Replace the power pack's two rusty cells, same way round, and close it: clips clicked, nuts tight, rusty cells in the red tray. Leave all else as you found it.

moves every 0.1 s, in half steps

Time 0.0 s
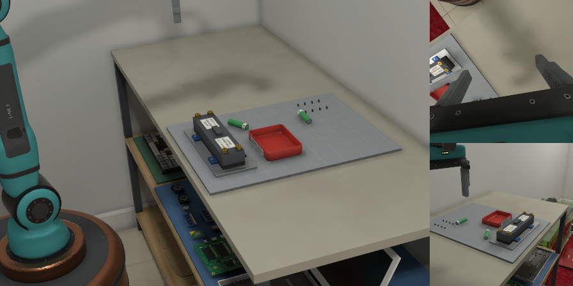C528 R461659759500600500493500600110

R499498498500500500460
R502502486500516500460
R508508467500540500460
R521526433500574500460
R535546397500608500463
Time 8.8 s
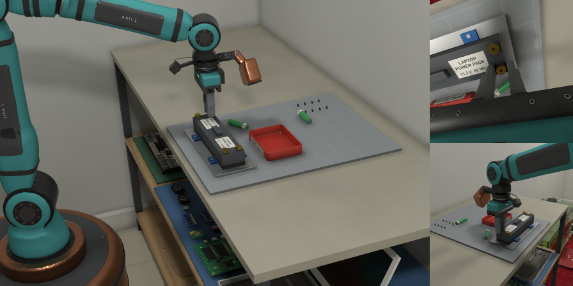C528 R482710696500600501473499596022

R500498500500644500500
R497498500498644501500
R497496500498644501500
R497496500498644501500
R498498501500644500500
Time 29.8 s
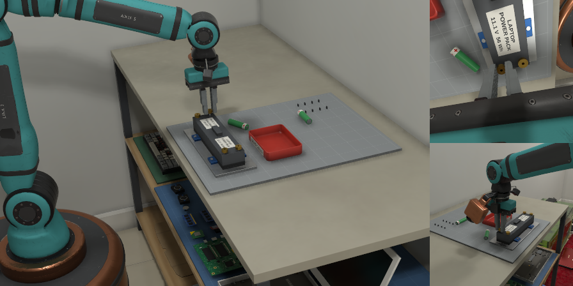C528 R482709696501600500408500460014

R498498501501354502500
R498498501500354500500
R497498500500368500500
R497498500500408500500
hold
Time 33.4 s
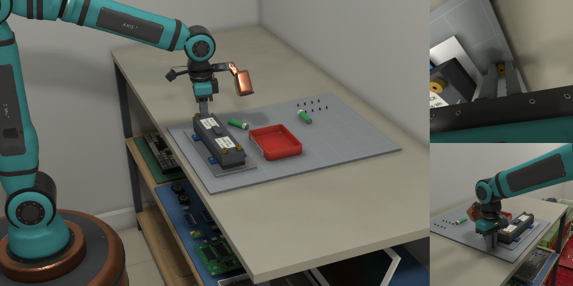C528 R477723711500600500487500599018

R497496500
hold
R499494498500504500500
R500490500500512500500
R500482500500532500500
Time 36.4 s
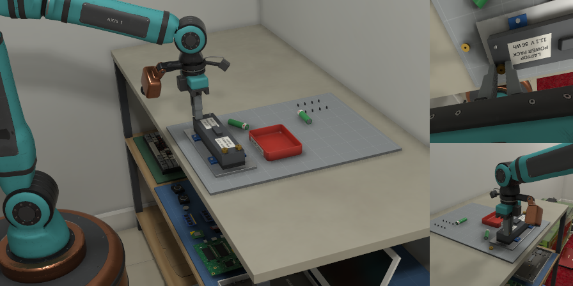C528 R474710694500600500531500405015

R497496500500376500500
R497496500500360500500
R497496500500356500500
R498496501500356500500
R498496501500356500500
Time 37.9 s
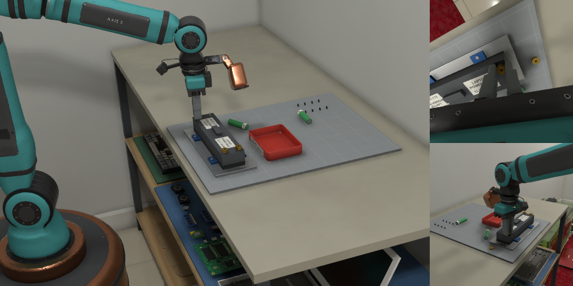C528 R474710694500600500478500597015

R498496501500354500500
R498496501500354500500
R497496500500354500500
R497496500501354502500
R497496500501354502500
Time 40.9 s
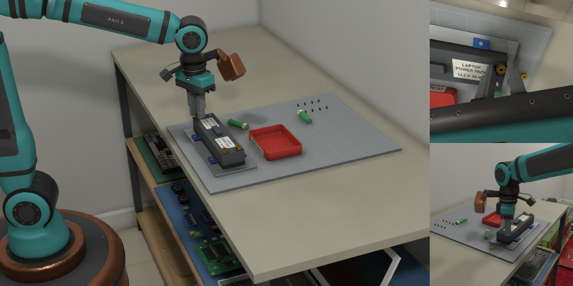C528 R474710694499600500439499579022

R497498500499644498500
R497498500500644500500
R500498500500644500500
R500498500500644500500
R500498500498644501500
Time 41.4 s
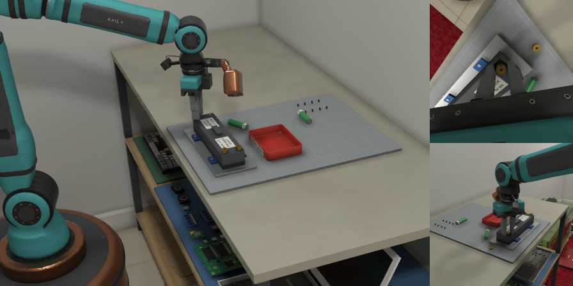C528 R474710694500600501535499594022

R497498500498644501500
R497498500498642501500
R497498500497642500500
R498498501500644500500
R498498501500644500500
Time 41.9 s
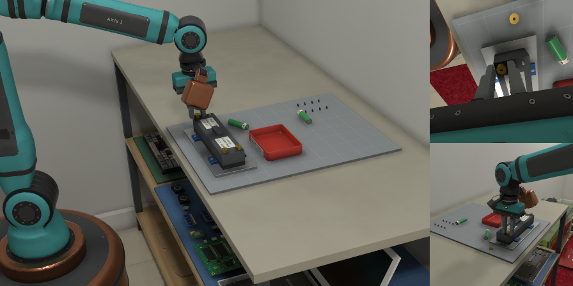C528 R473710694500600500598500522022

R498498501500644500500
R499498498498644501500
R499498498498644501500
R500498500500644500500
R498498501500644500500
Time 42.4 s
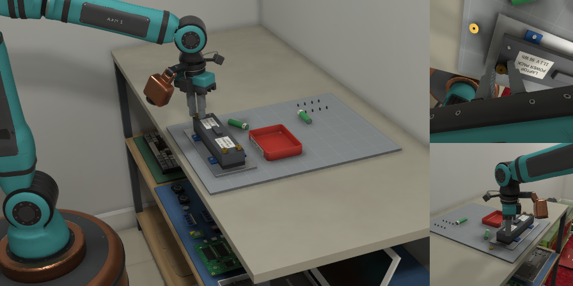C528 R474710694500600500577500437022

R498498501500602500478
R497498500501518502500
R497498500501436502500
R497498500501382502500
R497498500500362500500
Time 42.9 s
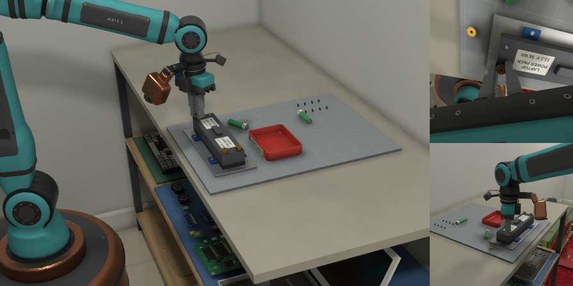C528 R474710694500600500577500436015

R497498500500356500500
R497498500500354500500
R497498500500354500500
R497498500500354500500
R497498500500354500500
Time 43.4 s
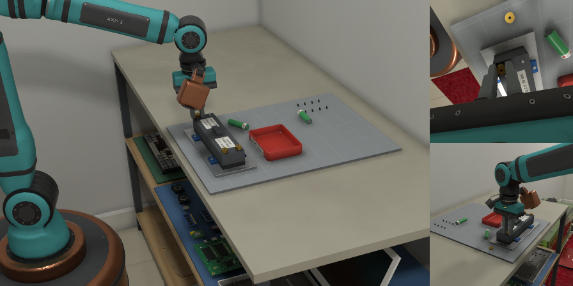C528 R473710694500600500595500531015

R498498501500354500500
R500498500500356500500
R500498500500356500500
R500498500500356500500
R500498500502354499500
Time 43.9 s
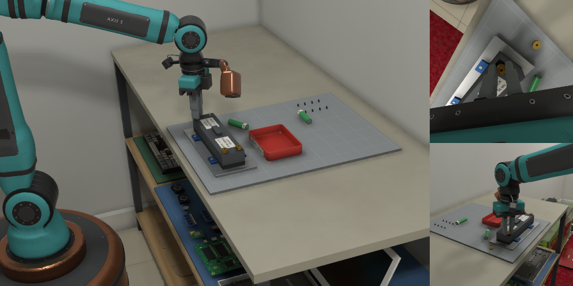C528 R473710694500600500524500597015

R500498500502354499500
R500498500502354499500
R498498501502354499500
R498498501503354500500
R498498501501354502500
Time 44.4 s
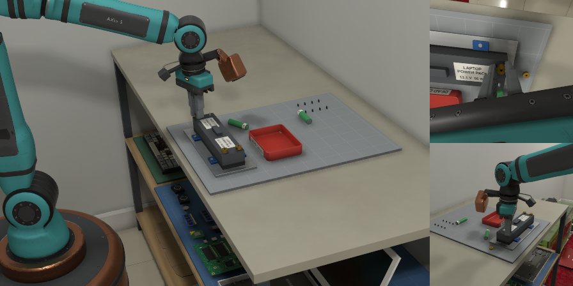C528 R473710693500600500430500571015

R498498501501356502500
R498498501501356502500
R498498501501356502500
R498498501501354502500
R498498501501354502500
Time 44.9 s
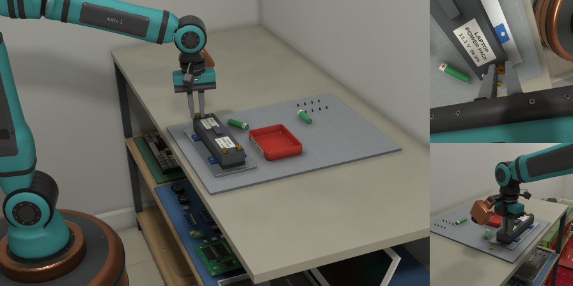C528 R474710693500600500401500489015

R498498501501354502500
R498498501501354502500
R498498501500354500500
R498498501500358500500
R498498501500392500500
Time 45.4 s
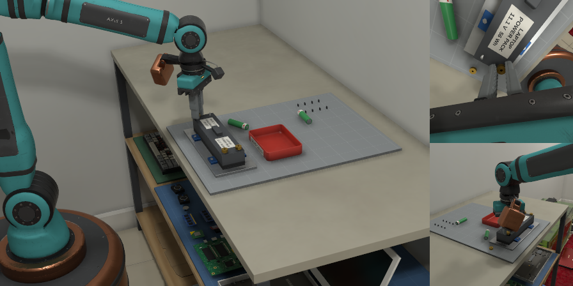C528 R474710694500600500466500406015

R498498501500436500500
hold
hold
hold
hold
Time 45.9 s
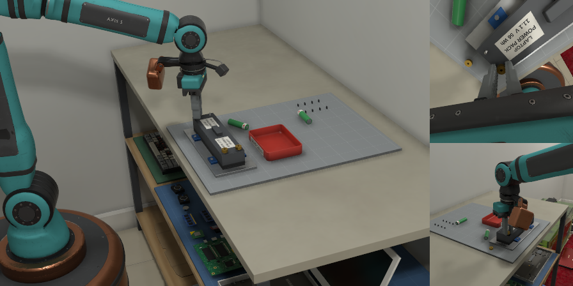C528 R474710694500600500484500401015

R498498501500544500510
R497498500500590500507
R497498500500628500500
R497498500500640500500
R497498500500644500500
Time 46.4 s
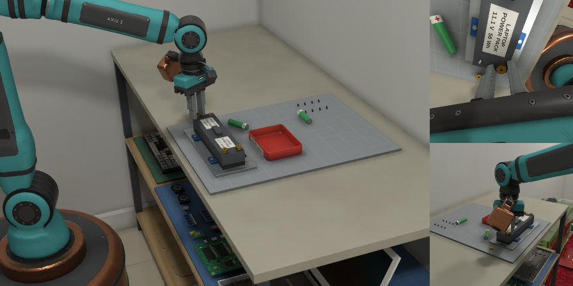C528 R473710694500600500426500432022

R498498501500646500500
R500496500500646500500
R500496500502646499500
R497498500502644499500
R497498500500644500500
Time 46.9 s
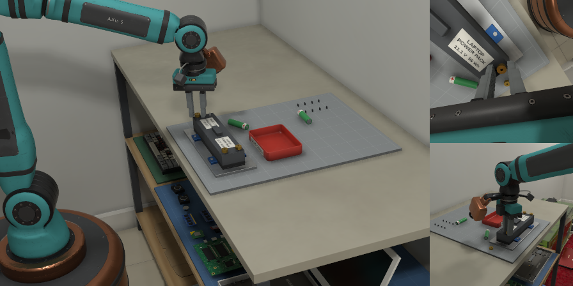C528 R474710694500600501404500527022

R497498500500644500500
R500498500500646500500
R497498500499646498500
R497498500499646498500
R497498500498646501500
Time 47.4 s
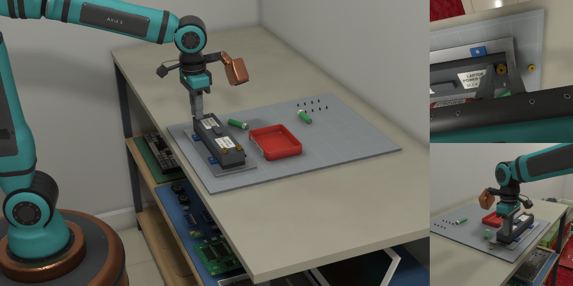C528 R473710694500600500472500596022

R498498501500646500500
R498498501500644500500
R498498501500644500500
R497498500498644501500
R499498498498646501500
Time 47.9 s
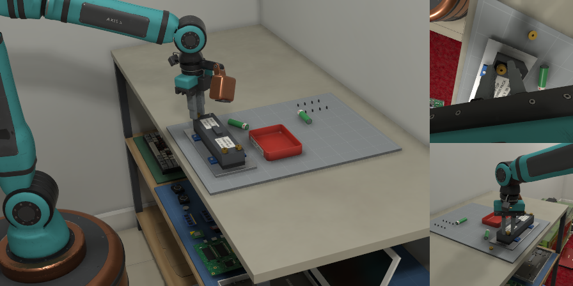C528 R473710694500600501567499575022

R500498500498646501500
R500498500500646500500
R498498501500644500500
R497498500500644500500
R497498500498644501500
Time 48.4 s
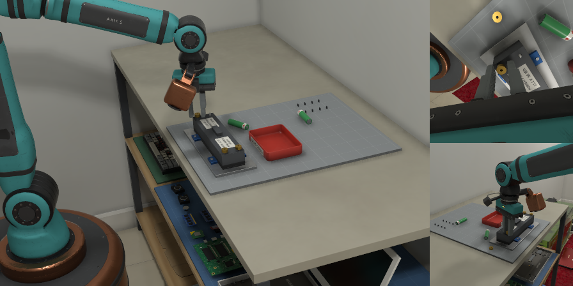C528 R473710694501600500599499483022

R497498500500646503500
R500498500501646502500
R500498500500646500500
R500498500500604500478
R497498500500520500500
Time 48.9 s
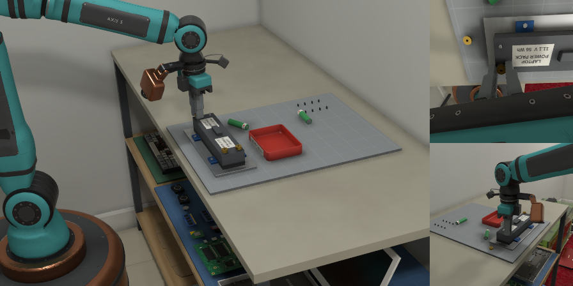C528 R474710694500600500550500413015

R497498500500436500500
R497498500500382500500
R497498500500360500500
R497498500500356500500
R497498500500354500500
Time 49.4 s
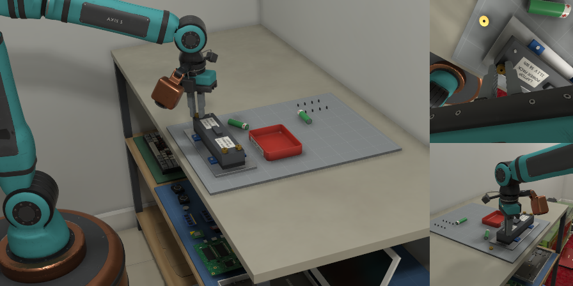C528 R474710694500600500596500471014

R497498500500354500500
R497498500500354500500
R497498500500356500500
R497498500500356500500
R500498500500354500500
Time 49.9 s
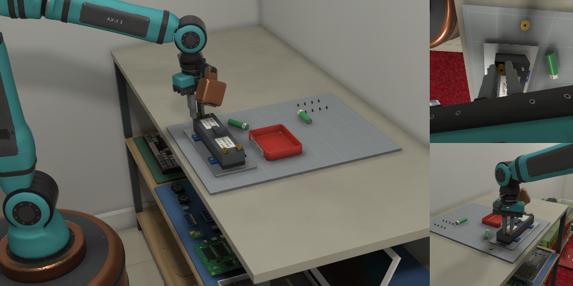C528 R473710694500600500575500566014

R500498500500354500500
R500498500500354500500
R500498500502354499500
R500498500502354499500
R500498500502356499500
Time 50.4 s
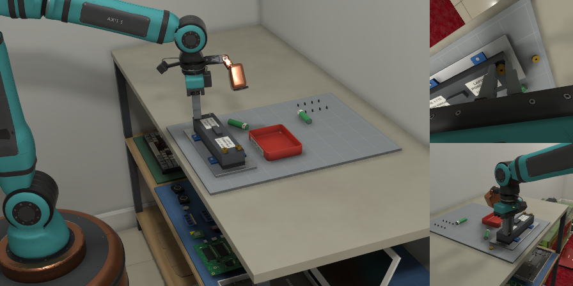C528 R473710694500600500483500599014

R498498501502356499500
R498498501502356499500
R498498501502354499500
R498498501502354499500
R498498501501354502500
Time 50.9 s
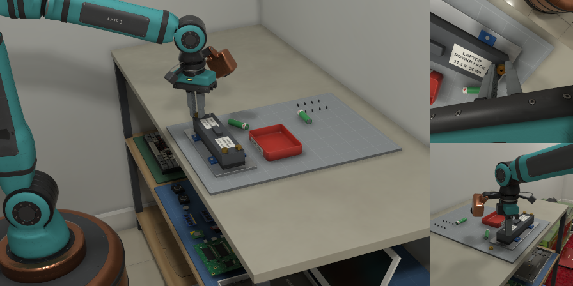C528 R473710693500600500408500538014

R498498501501354502500
R498498501501354502500
R498498501500356500500
R498498501500356500500
R498498501500356500500
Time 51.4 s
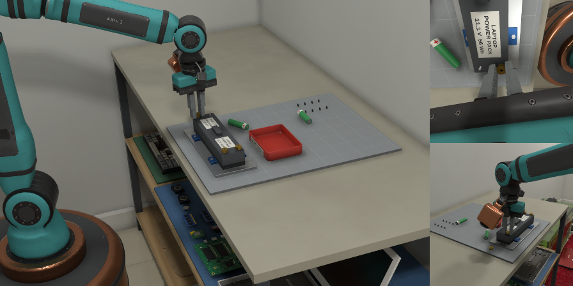C528 R474710694500600500419500442014

R498498501500354500500
R498498501500356500500
R498498501500390500500
R498498501500434500500
hold
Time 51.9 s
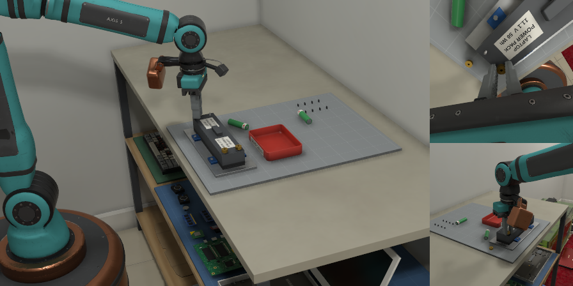C528 R474710694500600500483500401014

hold
hold
hold
R498498501500546500510
R498498501500592500507
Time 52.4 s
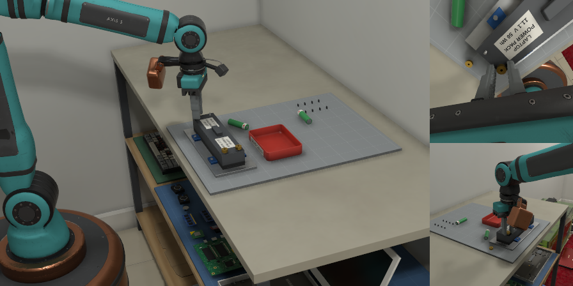C528 R474710694500600500475500403024

R498498501500628500500
R497498500500640500500
R497496500500644500500
R497496500500646500500
R497498500500646500500
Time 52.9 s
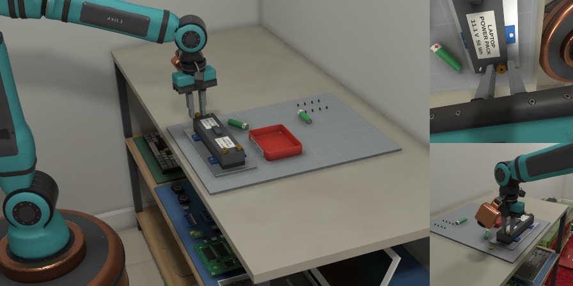C528 R474710694500600500406500467021

R497498500502646499500
R499498498502646499500
R499498498500646500500
R500498500500646500500
R498498501500644500500
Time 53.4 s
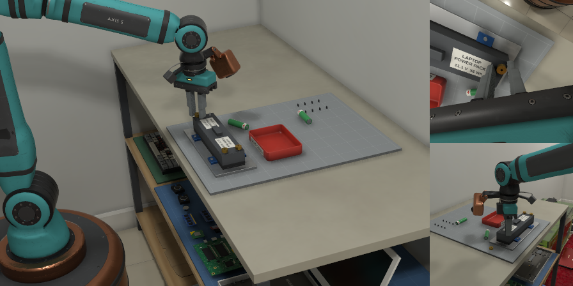C528 R474710694499600500416499555021

R498498501499644498500
R497498500499644498500
R497498500500646500500
R497498500500646500500
R498498501500646500500
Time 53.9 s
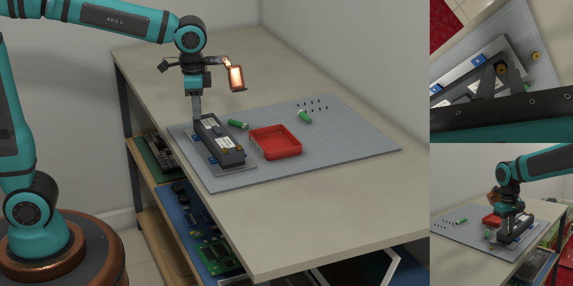C528 R473710694500600501502499600021

R498498501498646501500
R498498501498646501500
R500498500498646501500
R499498498498644501500
R499498498500644500500
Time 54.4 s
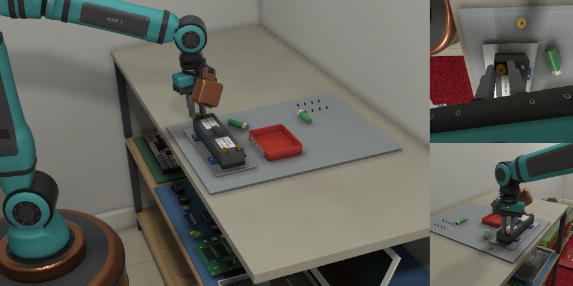C528 R474710694500600500586500551021

R497498500500644500500
R498498501500646500500
R498498501500646500500
R498498501500646500500
R497498500501646502500
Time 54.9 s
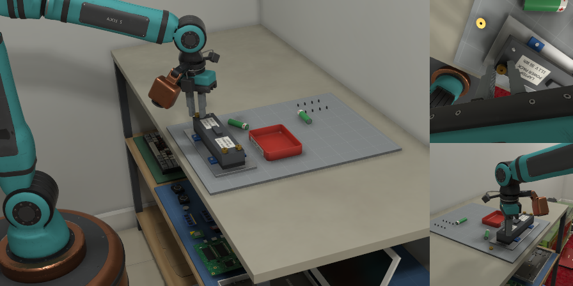C528 R474710694501600500584499445021

R497498500501646502500
R499498498501604502478
R500498500500520500500
R500498500500436500500
R498496501500382500500
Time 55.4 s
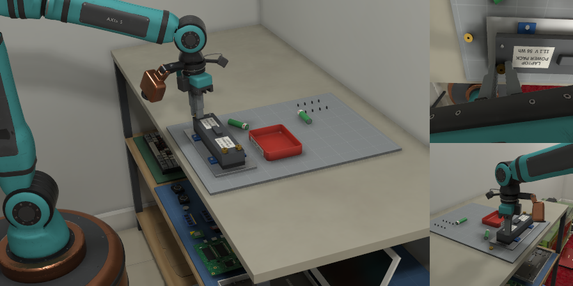C528 R474710694500600500563500422014

R498496501500360500500
R498496501500354500500
R498498501500354500500
R498498501499354498500
R498498501500356497500
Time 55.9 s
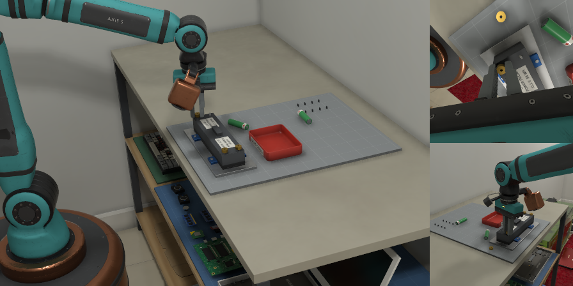C528 R474710694500600500599500511014

R498498501502354499500
R498498501502356499500
R498498501502354499500
R498498501502354499500
R498496501502354499500
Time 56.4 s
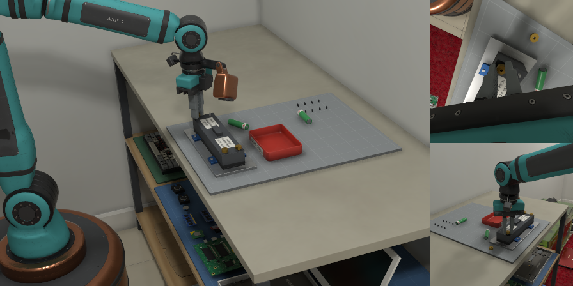C528 R473710694499600500543500590014

R498498501502354499500
R498498501502356499500
R498498501502356499500
R498496501502356499500
R498498501502354499500
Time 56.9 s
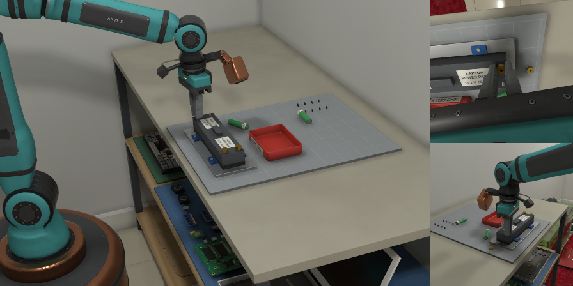C528 R473710694500600500455500589014

R498498501503354500500
R498498501503354500500
R498498501501354502500
R498498501500354500500
R498498501500356500500
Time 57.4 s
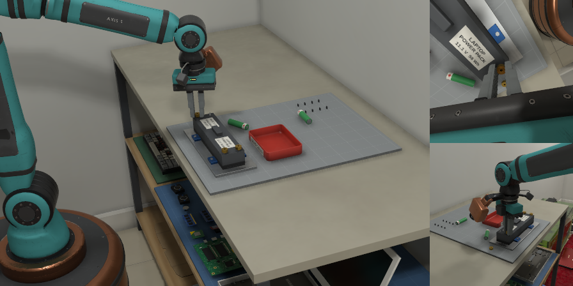C528 R474710694500600500400500499014

R498498501500356500500
R498498501501356502500
R498498501501354502500
R498498501501354502500
R498498501500358500500
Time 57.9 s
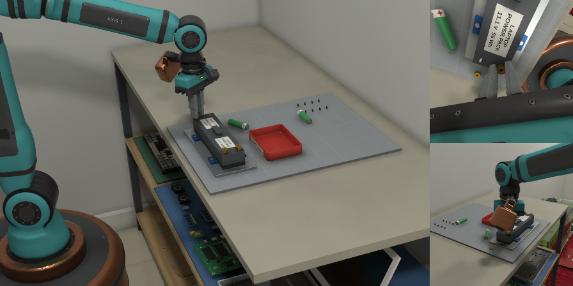C528 R474710694500600500448500415014

R498498501500392500500
R498498501500434500500
hold
hold
hold
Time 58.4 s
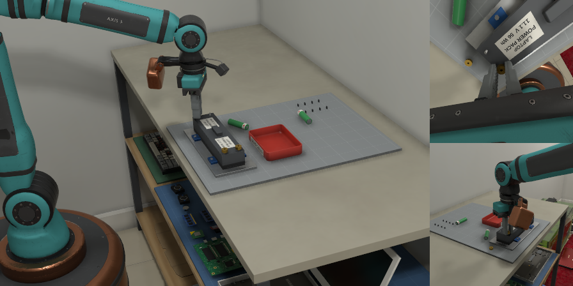C528 R474710694500600500484500401014

hold
R498498501500546500510
R498498501500592500508
R498498501500630500500
R498498501502642499500
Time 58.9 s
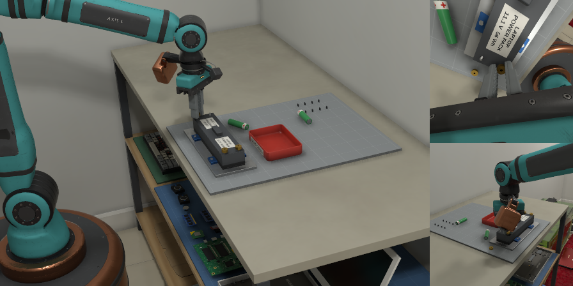C528 R474710694500600500449500414014

R498498501502644499500
R497498500502646499500
R497496500500646500500
R497496500500646500500
R498498501500646500500
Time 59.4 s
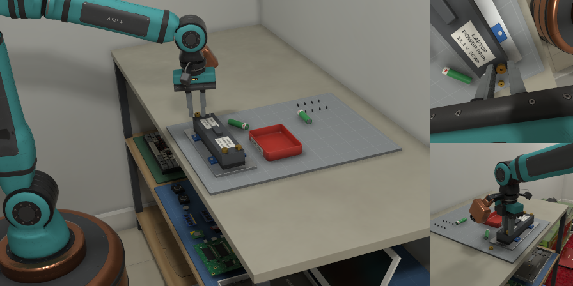C528 R474710694500600500400500498022

R498498501500646500500
R497498500500646500500
R499498498500646500500
R499498498499646498500
R499498498499646498500
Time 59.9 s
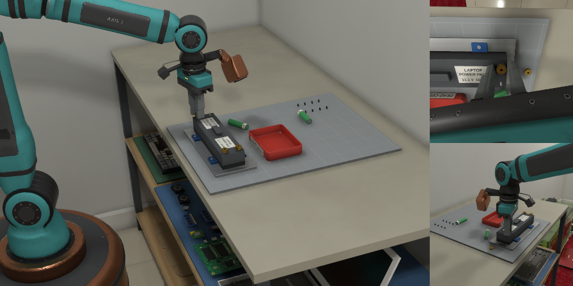C528 R474710694500600500455499589022

R498498501499646498500
R498498501500646500500
R498498501500646500500
R497498500500646500500
R497498500498646501500
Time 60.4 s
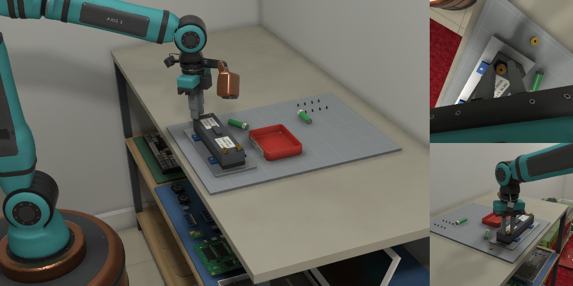C528 R474710694500600501552499585022

R497498500498618501478
R500498500498538501500
R500498500500452500500
R498496501500388500500
R498496501500362500500
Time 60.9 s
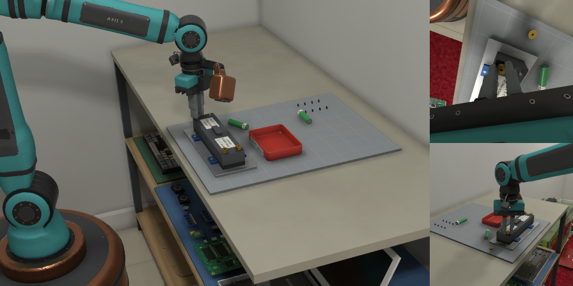C528 R473710694500600500552500586014

R498496501502354499500
R498496501502354499500
R498496501502354499500
R498496501502354499500
R498494501502354499500
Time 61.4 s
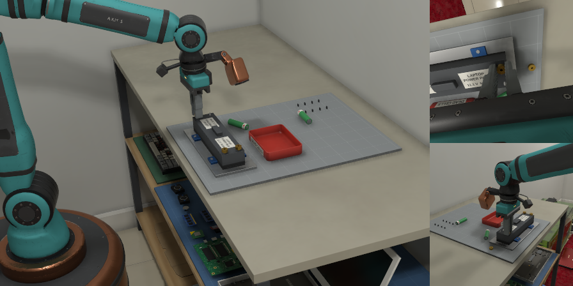C528 R473710694500600500454500589014

R498494501502354499500
R498494501502354499500
R498494501501354502500
R498494501501354502500
R498494501501354502500
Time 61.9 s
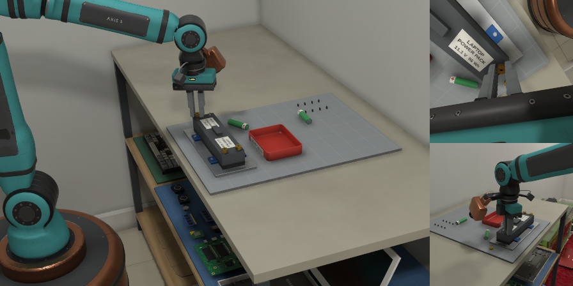C528 R474710694500600500402500518014

R498494501500354500500
R498494501500354500500
R498492501500354500500
R498492501501354502500
R498492501501354502500
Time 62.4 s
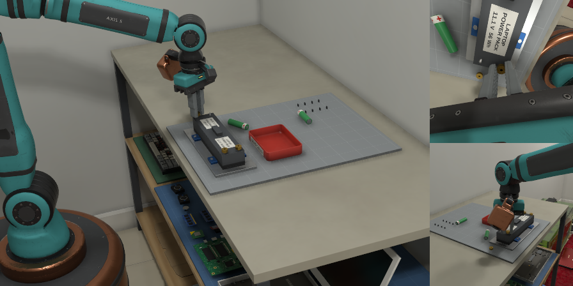C528 R474709694500600500433500425014

R497496500500376500500
R500498500500418500500
hold
hold
R497498500500496500500
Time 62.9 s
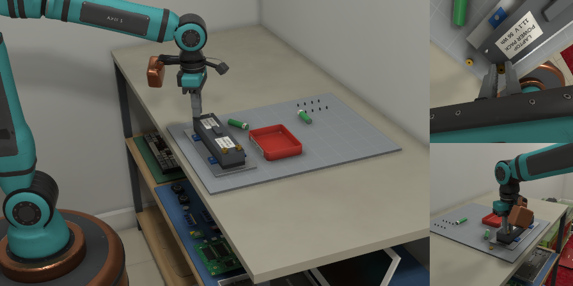C528 R474709694500600500483500401014

hold
hold
R497494500500508500500
R498490501500522500500
R498482501500556500500
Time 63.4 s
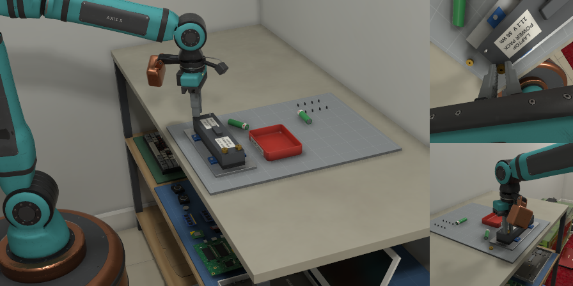C528 R473708694500600500478500403014

R498478504500588500500
R493482510500616500500
R488488521500628500500
R483500534500632500500
R480510544500632500500
